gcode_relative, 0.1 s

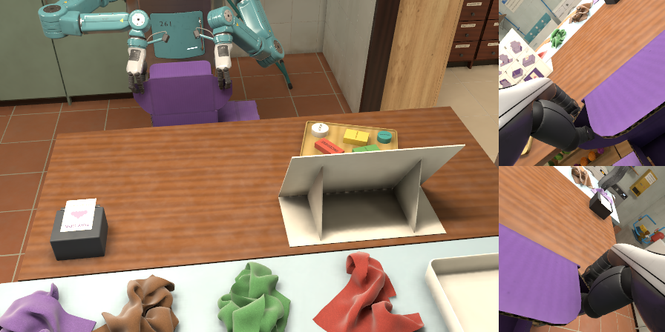R 488 -137 939, 0 0 -100, 94 -33 0, 0, tips 16 38 123, 22 50 125, 3 50 125. L 497 139 940, 1 0 -100, -100 -4 -1, 0, tips 14 -39 124, 20 -50 125, 1 -50 125. Base. Camera 2063 36 1866, -77 10 -63, 13 99 0

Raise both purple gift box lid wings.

T1 G91 G1 X5.6 Y0.0 Z22.3 A0.0 B0.0 C0.0 S0.3
T2 G91 G1 X5.7 Y0.4 Z22.2
